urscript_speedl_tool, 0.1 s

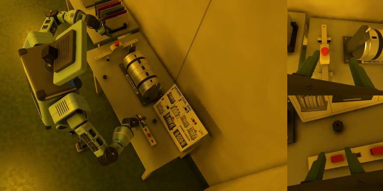R 165 1762 624, 56 77 31, 49 0 -87, 42. L -119 1497 1242, 61 77 21, 32 0 -95, 65. Base. Camera 1826, 8 90 43, 100 -9 0

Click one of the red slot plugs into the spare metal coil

speedl(in_tool([-0.047, -0.001, 0.057, 0.02, 0.01, -0.04]), a=5) # right
rq_move(158) # right
speedl(in_tool([0.000, 0.000, 0.000, 0.00, 0.00, 0.00]), a=5) # left
rq_move(105) # left
set_base([0.000, 0.000, 0.00])
